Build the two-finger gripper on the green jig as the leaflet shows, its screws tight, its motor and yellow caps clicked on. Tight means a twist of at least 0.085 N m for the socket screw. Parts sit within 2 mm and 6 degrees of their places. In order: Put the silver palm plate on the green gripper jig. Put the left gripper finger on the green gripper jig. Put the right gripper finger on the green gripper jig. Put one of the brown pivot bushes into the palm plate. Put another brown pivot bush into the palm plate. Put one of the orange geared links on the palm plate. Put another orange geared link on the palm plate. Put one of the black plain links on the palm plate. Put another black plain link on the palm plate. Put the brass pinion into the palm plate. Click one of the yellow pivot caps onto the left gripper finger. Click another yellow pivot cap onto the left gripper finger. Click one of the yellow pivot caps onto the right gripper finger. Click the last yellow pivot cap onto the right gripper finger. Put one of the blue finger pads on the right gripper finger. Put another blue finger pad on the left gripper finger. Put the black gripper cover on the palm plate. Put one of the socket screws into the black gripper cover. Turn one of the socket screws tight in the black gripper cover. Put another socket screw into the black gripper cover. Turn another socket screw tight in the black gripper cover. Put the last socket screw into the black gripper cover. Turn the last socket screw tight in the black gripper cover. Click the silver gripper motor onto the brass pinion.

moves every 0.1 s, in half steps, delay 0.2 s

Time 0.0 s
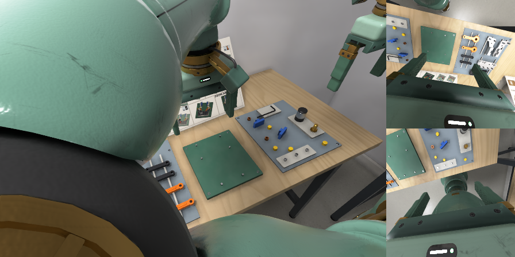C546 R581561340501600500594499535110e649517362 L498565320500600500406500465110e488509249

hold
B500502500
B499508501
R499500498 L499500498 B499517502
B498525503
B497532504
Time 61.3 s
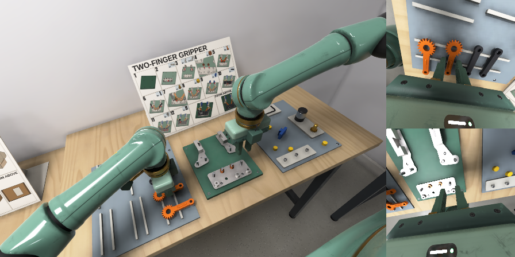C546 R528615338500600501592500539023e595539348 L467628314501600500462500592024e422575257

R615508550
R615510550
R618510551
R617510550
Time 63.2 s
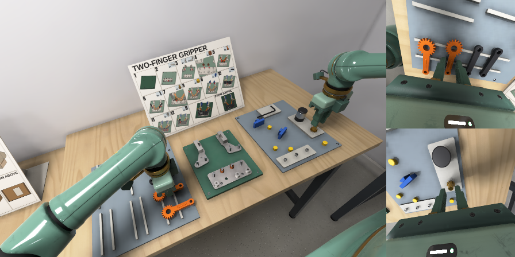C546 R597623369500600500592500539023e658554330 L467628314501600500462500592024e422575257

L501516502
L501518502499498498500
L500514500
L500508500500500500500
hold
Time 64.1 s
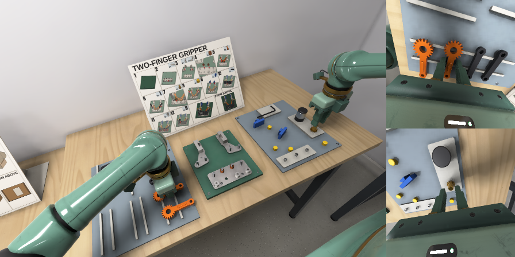C546 R597623369500600500592500539023e658554330 L467632315501600500461501592024e423577257

hold
L500498500
L500490500
L500482500
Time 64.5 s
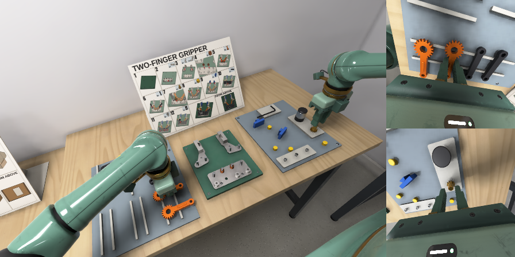C546 R597623369500600500592500539023e658554330 L467632314501600500461501592013e423577257

L500480500
L499482498
hold
L500496500
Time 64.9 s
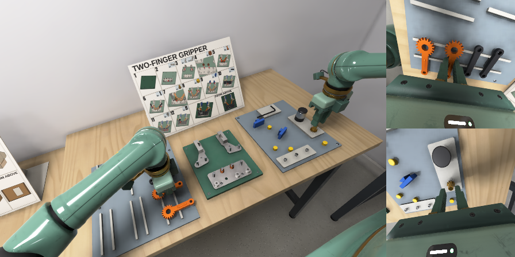C546 R597623369500600500592500539023e658554330 L467629315501600500461501592013e423576257

hold
hold
L504490500500492500500
L513482506500482500500
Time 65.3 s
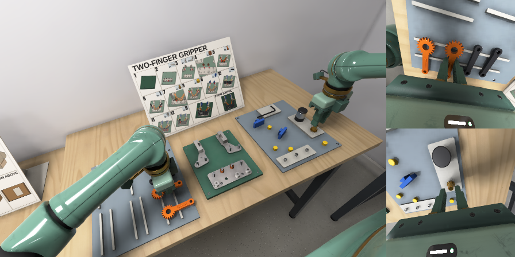C546 R597623369500600500592500539023e658554330 L467628315501600500461501592013e423575257

L527484513500460500500
R502500499 L541492520500438500500
L552492527502420499500
L558490531502410499500
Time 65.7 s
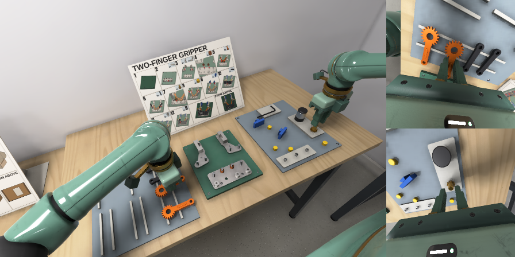C546 R597623369500600500592500539023e658554330 L471626317501600500442501581013e424573260

L558490532500406500500
L558492532500406500500
L560490532502406499500
L560490532502406499500e544474551
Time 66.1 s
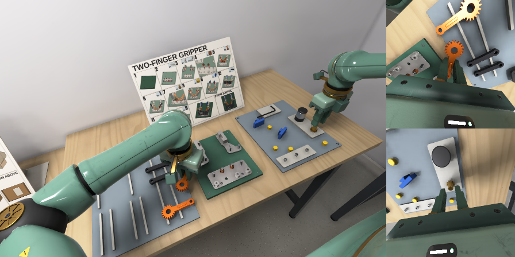C546 R597623369500600500592500539023e658554330 L483624323500600500404500528013e430567271

L560490532502406499500e548474550
L558492531502408499500e548472545
L552496527502418499500
L544500523501430497500
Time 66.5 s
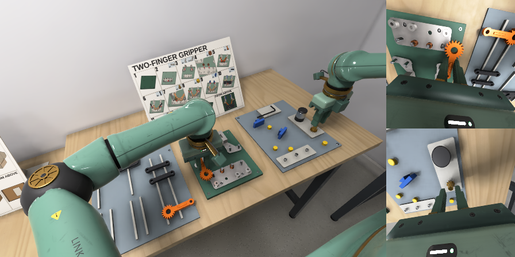C546 R597623369500600500592500539023e658554330 L496623330500600500408500461013e439561283

L525510514501456497500
L510520504500480500500
L503516501
L502504499
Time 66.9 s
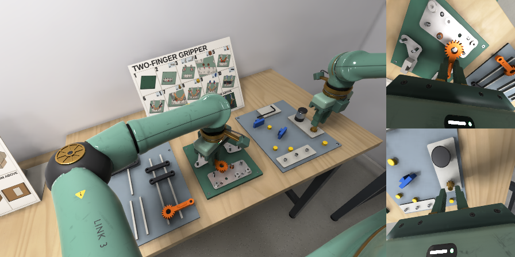C546 R597623369500600500592500539023e658554330 L504624334500600500433500426013e448557289

L502498499502500499500
hold
hold
hold
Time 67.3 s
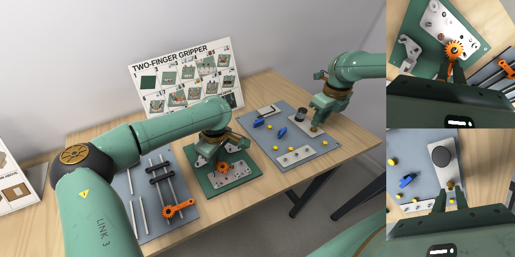C546 R597623369500600500592500539023e658554330 L504626335500600500434500425013e448558290

hold
L497506499498500501500
L497512499499500498500
L497512499504502494500
L497510497510506492500
L498508496509504494500
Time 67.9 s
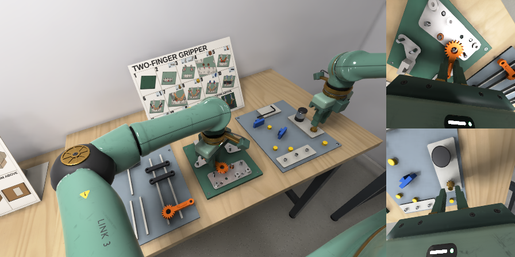C546 R597623369500600500592500539023e658554330 L504627335501600500434500425013e448559290

L499506498503500497500
L499504498500496500500
L500502500500494500500
L500502500500492500500
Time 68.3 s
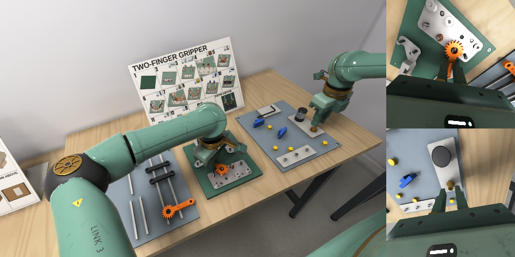C546 R597623369500600500592500539023e658554330 L504629335505600505432507427013e445562287

L500502500498492501500
L500502500498494501500
L500502500497494503500
L499502498495496504500
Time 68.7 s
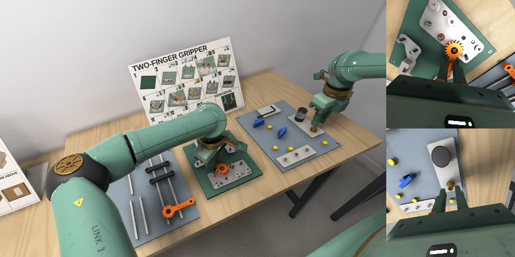C546 R597623369500600500592500539023e658554330 L504629335505600505435507424013e445562288

L499502498495498504500
L497502499495502504500
L497502497495504504500
L497500497497506503500
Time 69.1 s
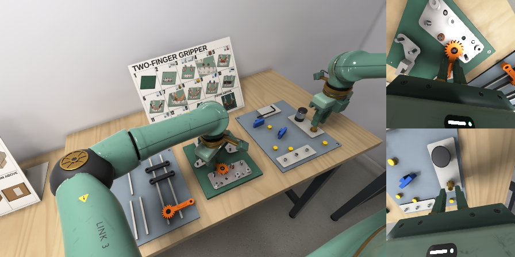C546 R597624369500600500592500539023e658554330 L504629335502600502436503423013e447561289

hold
hold
L499508498
L499514498
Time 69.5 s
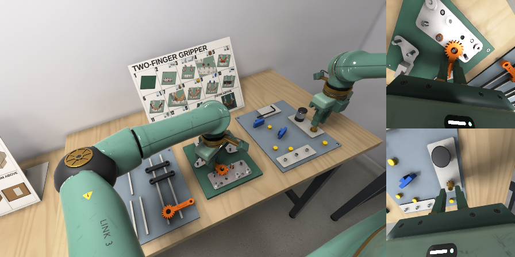C546 R597623369500600500592500539023e658554330 L504629335500600499433500426013e448561290

hold
hold
hold
L499500498500500500514
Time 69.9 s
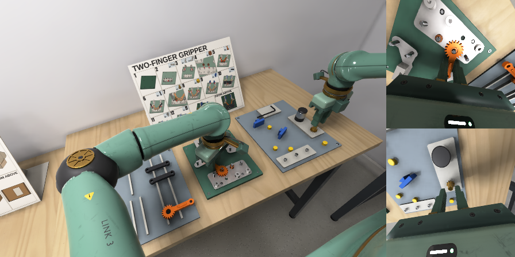C546 R597623369500600500592500539023e658554330 L504631335500600500433500426013e448562290

L499500498500500500507
hold
L500498500
L500494500
L500480500
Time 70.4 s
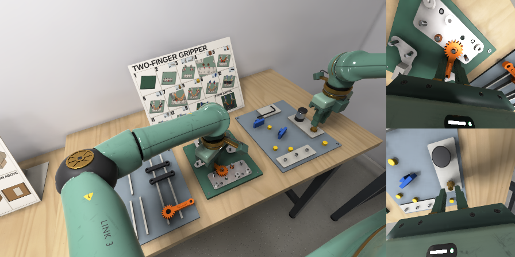C546 R597623369500600500592500539023e658554330 L503631334500600500433500426020e448562290

L499460498
L498442494500506500500
L494436490500516500504
L482454477500540500500
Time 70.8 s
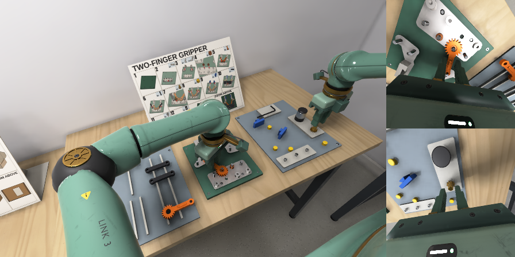C546 R597623369500600500592500539023e658554330 L503627335500600500433500426020e448559290

L470476463498564501500e462508470
L459498452498580501500e452528461
L457510446498590501500e450538456
L456516444498594501500
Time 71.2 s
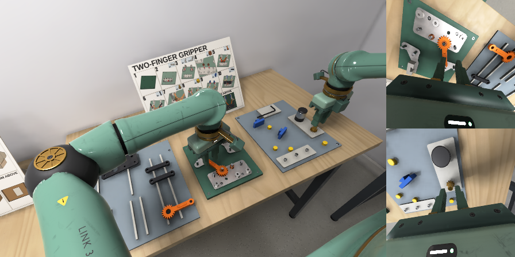C546 R597623369500600500592500539023e658554330 L500617330500600500415500447024e443555286

L455518447500594500500
L455518447500594500500
L457518446499592503500
L456518444499592503500
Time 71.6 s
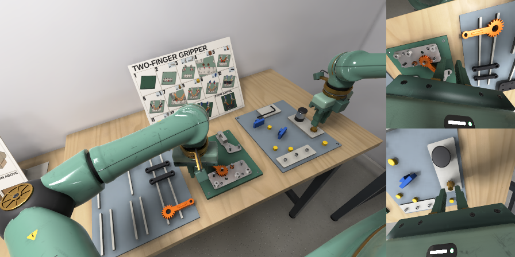C546 R597623369500600500592500539023e658555330 L490620319501600500401501513024e432563275

L457518446498592501500
L460516454498580501500e473534440
L467516462498568501500
L479518474500544500500
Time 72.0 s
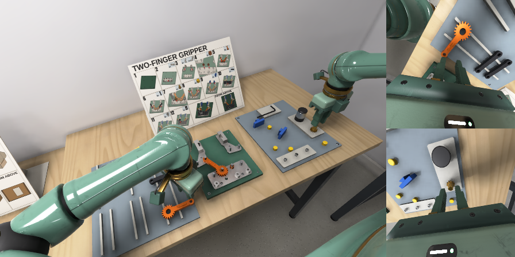C546 R597623369500600500592500539023e658555330 L480624308500600501431500572024e424570262

L490518487500522500500
L498512494
L499504498498502501500
hold
